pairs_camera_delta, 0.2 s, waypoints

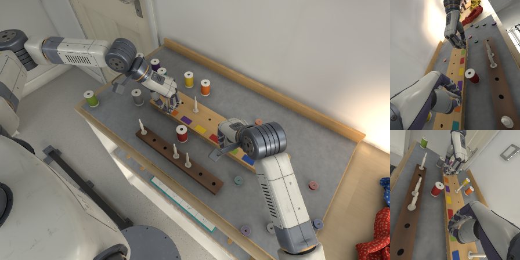R 94 49 684, 1 53 85, -36 -79 50, 1, tips 15 38 124, 24 54 126, 6 53 125, -10 41 61, -22 40 55. L -92 -74 759, 6 56 82, -99 -9 13, 4, tips 15 -37 124, 24 -54 125, 7 -58 126, -10 -41 61, -21 -40 55. Camera 672, -2 -57 -82

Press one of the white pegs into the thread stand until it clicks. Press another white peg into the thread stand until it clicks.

R: position x=+37 y=-30 z=+17 rotation rx=+1.2 ry=+0.0 rz=+0.1 grip=-1 thumb thumb_x=+1 thumb_y=+3 thumb_z=-1 index index_x=-1 index_y=-4 index_z=-1 middle middle_x=+0 middle_y=+0 middle_z=+0 ring ring_x=+0 ring_y=+0 ring_z=+0 little little_x=+1 little_y=+0 little_z=+1 | L: position x=+26 y=-36 z=+30 rotation rx=+0.0 ry=+1.1 rz=-0.8 grip=-4 thumb thumb_x=+0 thumb_y=-5 thumb_z=-2 index index_x=+0 index_y=+1 index_z=+0 middle middle_x=-1 middle_y=+5 middle_z=-2 ring ring_x=-1 ring_y=-1 ring_z=-1 little little_x=+0 little_y=-1 little_z=-1
